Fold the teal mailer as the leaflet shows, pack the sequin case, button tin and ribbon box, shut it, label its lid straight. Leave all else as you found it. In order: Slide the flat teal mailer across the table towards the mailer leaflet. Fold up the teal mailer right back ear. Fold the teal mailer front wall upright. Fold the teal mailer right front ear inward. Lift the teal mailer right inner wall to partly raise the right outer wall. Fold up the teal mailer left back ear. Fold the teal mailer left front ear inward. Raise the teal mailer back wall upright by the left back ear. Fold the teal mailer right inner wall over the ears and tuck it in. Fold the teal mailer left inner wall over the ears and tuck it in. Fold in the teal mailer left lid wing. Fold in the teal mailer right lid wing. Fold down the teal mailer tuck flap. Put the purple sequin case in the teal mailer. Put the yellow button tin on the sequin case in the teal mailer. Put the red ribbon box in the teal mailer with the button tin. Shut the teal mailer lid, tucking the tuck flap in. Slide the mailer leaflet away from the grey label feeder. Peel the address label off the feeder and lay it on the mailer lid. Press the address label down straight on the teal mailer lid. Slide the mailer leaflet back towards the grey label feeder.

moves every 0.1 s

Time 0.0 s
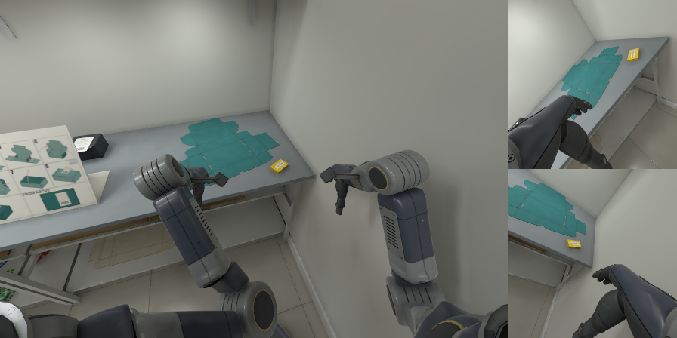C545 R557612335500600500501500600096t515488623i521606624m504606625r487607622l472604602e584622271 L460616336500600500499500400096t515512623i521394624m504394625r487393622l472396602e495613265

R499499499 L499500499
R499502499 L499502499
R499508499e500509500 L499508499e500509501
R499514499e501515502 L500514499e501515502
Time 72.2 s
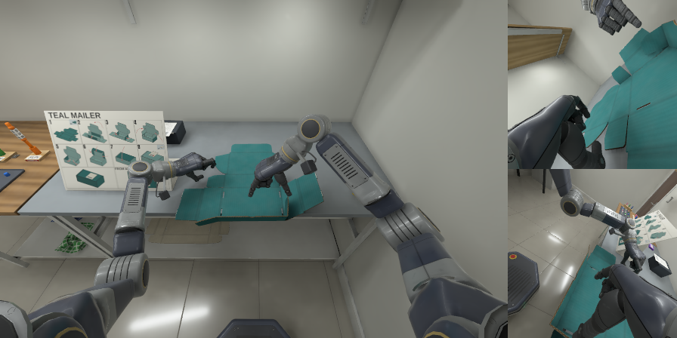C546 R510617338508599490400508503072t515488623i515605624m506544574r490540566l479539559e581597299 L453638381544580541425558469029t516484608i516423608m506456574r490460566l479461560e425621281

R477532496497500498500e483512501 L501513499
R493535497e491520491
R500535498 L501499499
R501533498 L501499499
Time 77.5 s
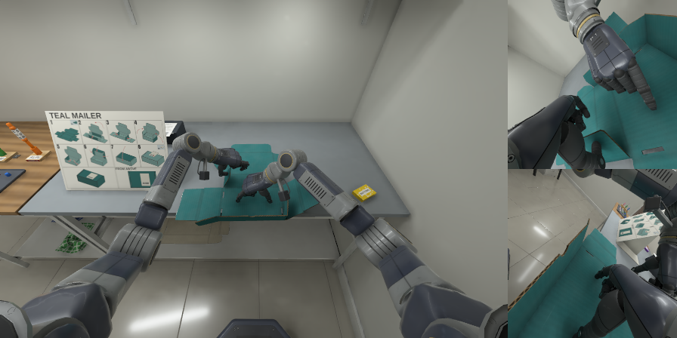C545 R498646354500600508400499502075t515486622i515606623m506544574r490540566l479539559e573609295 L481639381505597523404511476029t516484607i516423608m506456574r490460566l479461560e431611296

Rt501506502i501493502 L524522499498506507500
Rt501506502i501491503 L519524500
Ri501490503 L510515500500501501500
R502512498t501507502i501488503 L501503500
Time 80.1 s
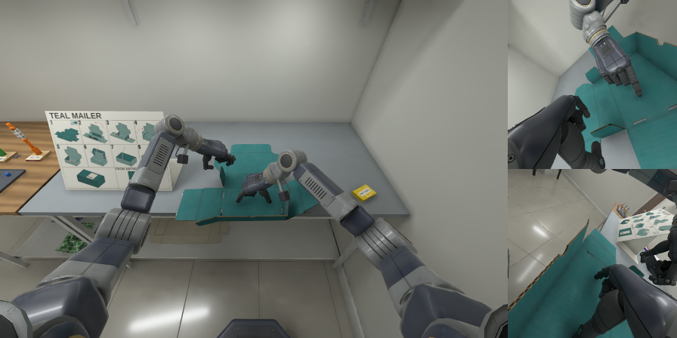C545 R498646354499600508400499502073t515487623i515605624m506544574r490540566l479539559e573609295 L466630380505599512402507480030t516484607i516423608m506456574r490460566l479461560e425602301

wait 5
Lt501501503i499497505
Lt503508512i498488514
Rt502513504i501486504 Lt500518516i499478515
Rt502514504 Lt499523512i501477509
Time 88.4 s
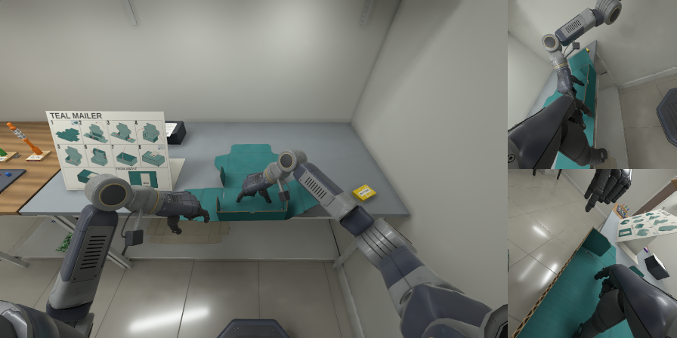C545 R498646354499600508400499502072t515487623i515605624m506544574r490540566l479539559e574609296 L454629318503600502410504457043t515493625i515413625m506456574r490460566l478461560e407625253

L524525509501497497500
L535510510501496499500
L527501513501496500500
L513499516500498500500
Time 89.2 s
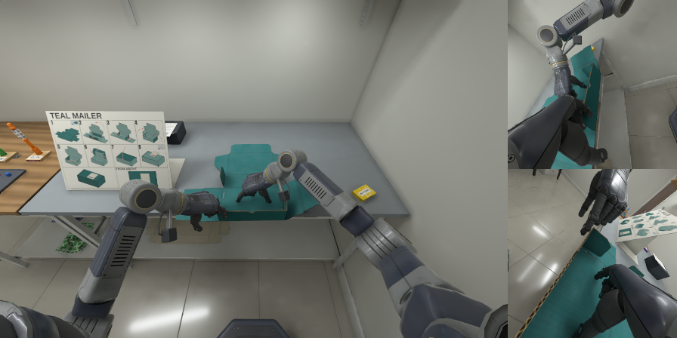C545 R498646354499600508400499502072t515487623i515605624m506544574r490540566l479539559e573609296 L465633324505600503412506453043t515493625i515414625m506456574r490460566l478461560e412627256

L485476493498506504500e477482517
L483471499497508505500
L489481501
L497494501
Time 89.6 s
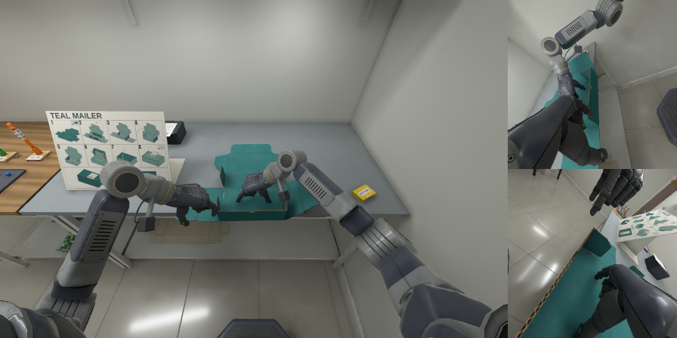C545 R498646354499600508400499502072t515487623i515605624m506544574r490540566l479539559e573609296 L459623322500600500408500461043t515493625i515414625m506456574r490460566l478461560e403619264

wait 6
Rt503514504
hold
hold
hold
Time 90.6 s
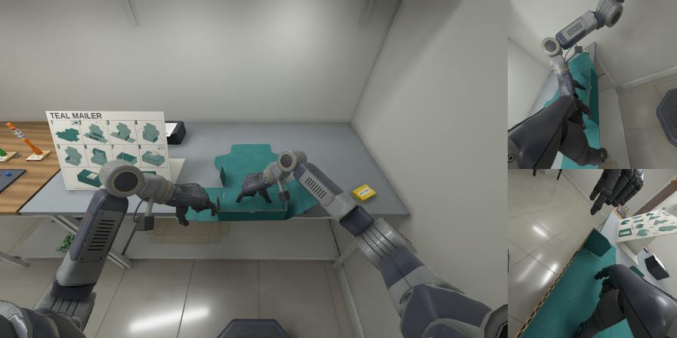C545 R498646354499600508400499502072t515487623i515605624m506544574r490540566l479539559e573609296 L459623322500600500408500460043t515493625i515414625m506456574r490460566l478461560e403619264

L489505492500498499500
Ri501487503 L480512486501496498500
L489524493502496497500
L506533504502497496500
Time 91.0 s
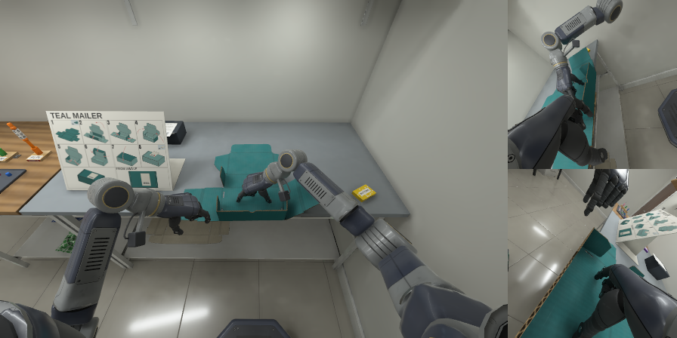C545 R498646354499600508400499502072t515487623i515604624m506544574r490540566l479539559e574609296 L455631319504600502410505456043t515493625i515414625m506456574r490460566l478461560e408625253

Rt503513503 L525524509501496497500
L536509510501496499500
L527500514501497500500
L511498517
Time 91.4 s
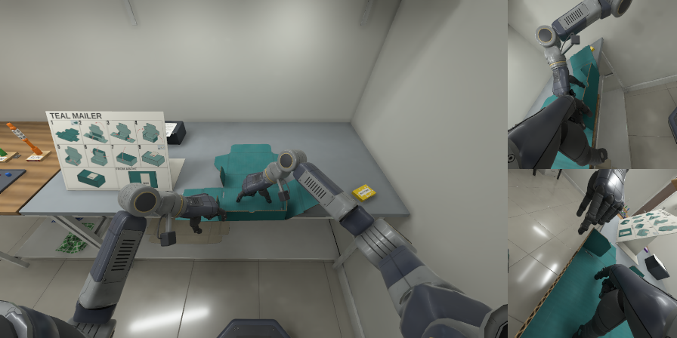C545 R498646354499600508400499502072t515487623i515605624m506544574r490540566l479539559e573609296 L466635324506600503413507452043t515493625i515414625m506456574r490460566l478461560e414628254

L501498512e491493512
L499498504
Rt502515504 L495494494499502501500
L491487487499504502500
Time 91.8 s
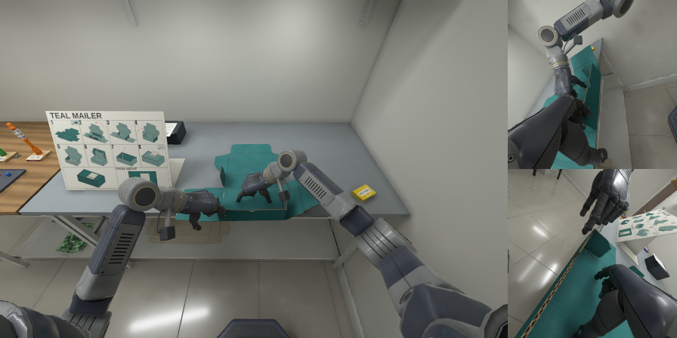C545 R498646354499600508400499502072t515487623i515605624m506544574r490540566l479539559e573609296 L465633324505600503412505453043t515493625i515414625m506456574r490460566l478461560e411626257

L486477491498506504500
L483471498497508505500
L489480502
Rt503515504 L497493501
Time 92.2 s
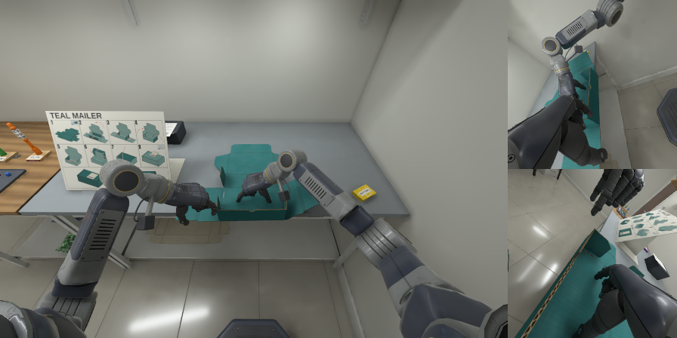C545 R498646354499600508400499502072t515487623i515604624m506544574r490540566l479539559e573609296 L459623323500600500408500461043t515493625i515414625m506456574r490460566l478461560e404619264

hold
hold
Rt503516504 L500501501
hold
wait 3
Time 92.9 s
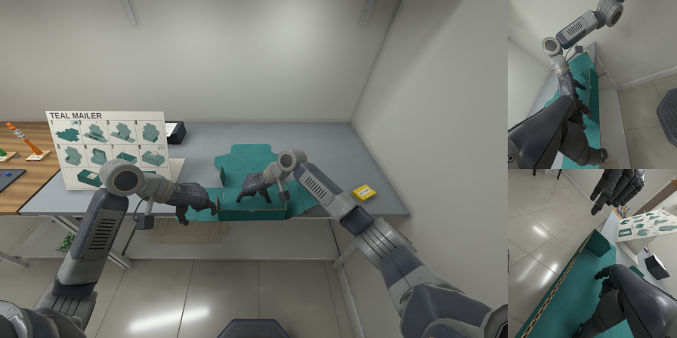C545 R498646354499600508400499502072t515487623i515605624m506544574r490540566l479539559e573609296 L459623323500600500408500460043t515493625i515414625m506456574r490460566l478461560e404619264

L500499516500502502500i500503500
Rt502516504 L500498532500504504500t500498499i500506500
L499497538500505505500
L499497537500505505500t500497500i500505500
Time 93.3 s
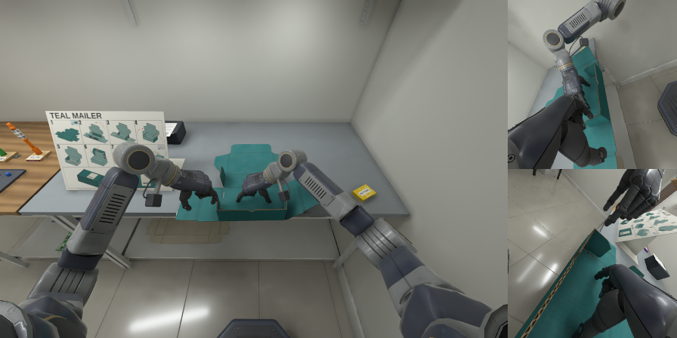C545 R498646354499600508400499502072t515487623i515605624m506544574r490540566l479539559e573609296 L458622334495600500406495465039t515491624i515419625m506456574r490460566l478461560e402613275

L500497537500505505500t500495500i500505500e499475532
Rt502515504 L501498537500505504500i500505500e502476530
L505500540502505501500t500496500i500505500e508481528
L511502543503506498500t500496500i500505500e513484527
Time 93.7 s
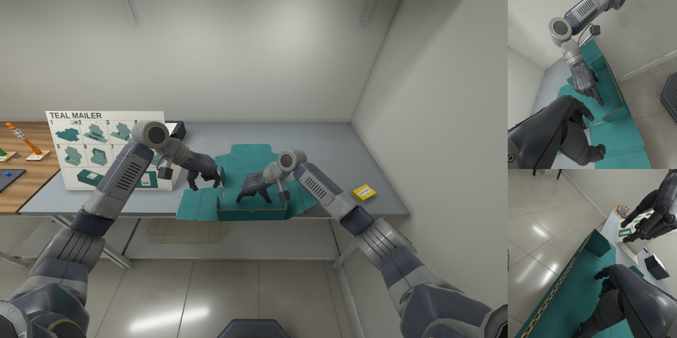C545 R498646354499600508400499502072t515488623i515605624m506544574r490540566l479539559e573609296 L460621353491600501404491474030t515486624i515425625m506456574r490460566l478461560e403602288

L514503545503507496500t500496500i500505500e517484527
L514503545503508496500t501496500i500505500
L512505542503507496500t501496500i500504500
L511508539503506496500t500496500i500504500
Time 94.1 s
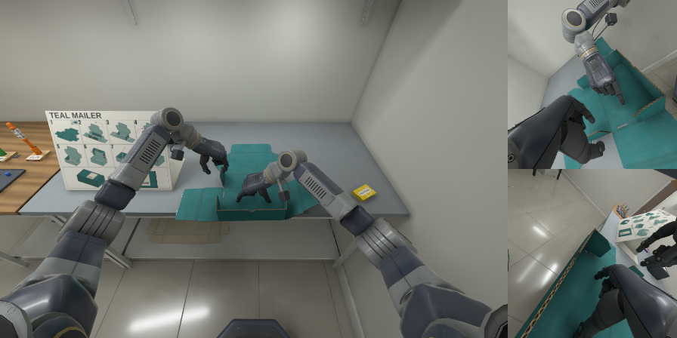C545 R498646354499600508400499502072t515488623i515605624m506544574r490540566l479539559e573609295 L466623372497600505401498484023t515481624i515430625m506456574r490460566l478461560e412595300

Rt502514503 L507515530503505498500t500496500i500505500
L503522520502504499500t500496500
L500528513502503499500t500496500i500505500
L499529509502502500500t500496500i500505500
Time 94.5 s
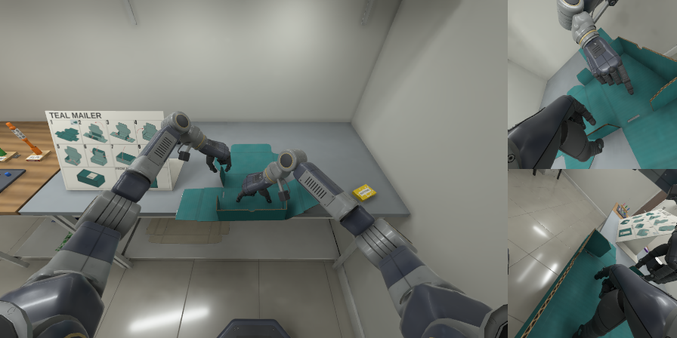C545 R498646354499600508400499502072t515487623i515605624m506544574r490540566l479539559e573609295 L467633380499600508400500490015t515477624i515436625m506456574r490460566l478461560e420593305

L499519505t500496500i500505500
Lt500496500i500505500
Rt502515504 L500501500500501500500t500495500i501505500
Lt500495500i501505500
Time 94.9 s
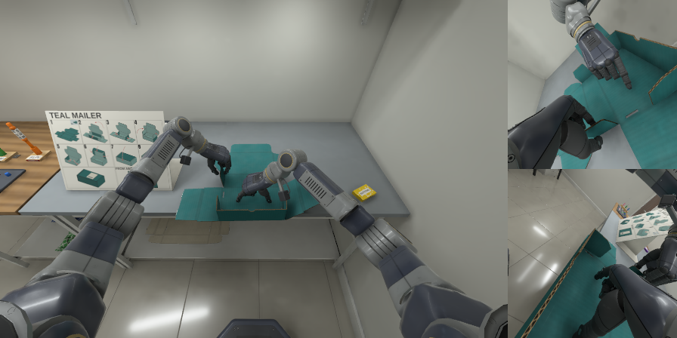C545 R498646354499600508400499502072t515487623i515605624m506544574r490540566l479539559e573609295 L467636381499600509400500492007t515471624i516442626m506456574r490460566l478461560e421594305

Lt500495500i501505500
Lt499495500i500505500
L500500500t499495500i500505500
Lt500495500
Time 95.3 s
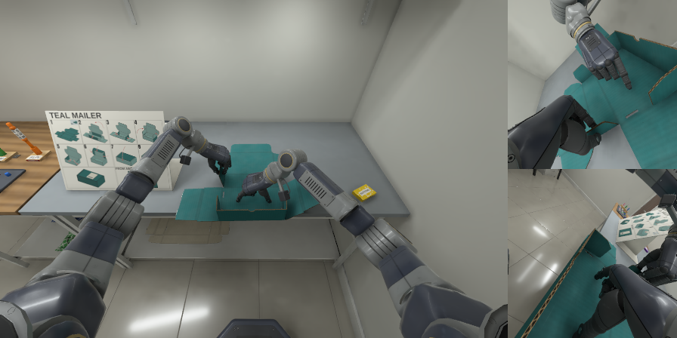C545 R498646354499600508400499502072t515487623i515605624m506544574r490540566l479539559e573609295 L467636381499600509400500492000t515465624i516447626m506456574r490460566l478461560e421594305

Lt500495500
Lt500495500
Lt501489496i502513495m500500499r500500499l501500499
Lt503479491i505525489m500500497r500500497l501500497
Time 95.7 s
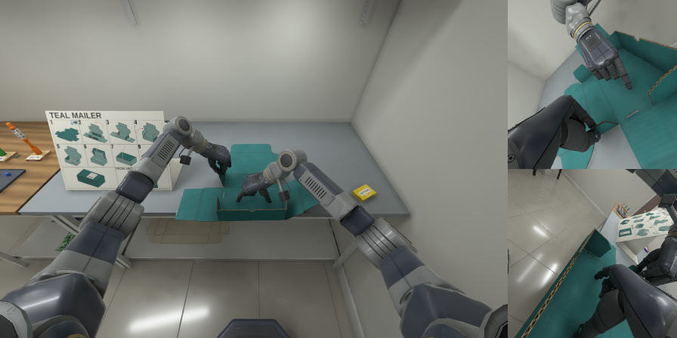C545 R498646354499600508400499502072t515487623i515605624m506544574r490540566l479539559e573609295 L467636381499600509400500492000t515462624i517449626m506456574r490460566l479461559e421594305

Lt504470484i507533481
Lt504471486i507531483m500500497r500500497l501500497
Rt502514503 L501497496501499500500t503476489i505524487m500500497r500500497l501500498
Rt502513503 L503493489502498500500t503480492i504520491m500500497l500500498
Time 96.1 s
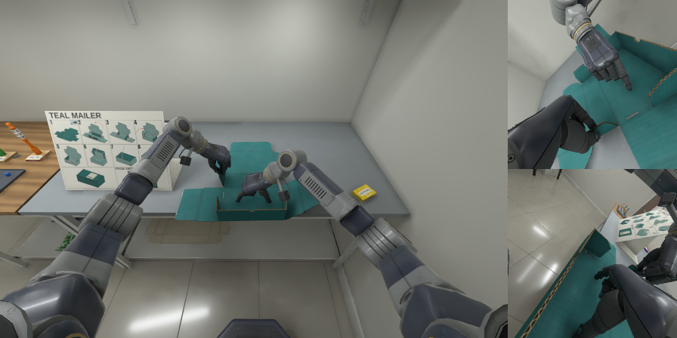C545 R498646354499600508400499502072t515487623i515605624m506544574r490540566l479539559e573609295 L467635380499599510400500490000t515462624i517450625m506456570r490460562l479461556e420595304

L503493484505498501500t502483493i503517492m500500497r500500497l500500498e483512485
Rt502513503 L504494482507498501500t502486494i503516493m500500497l500500498
Rt502512503 L504496479509497501500t503487495i503515494m500500497r500499497l500499498
R503516498 L504497478511496502500t503488496i502514494m500500497l500499498
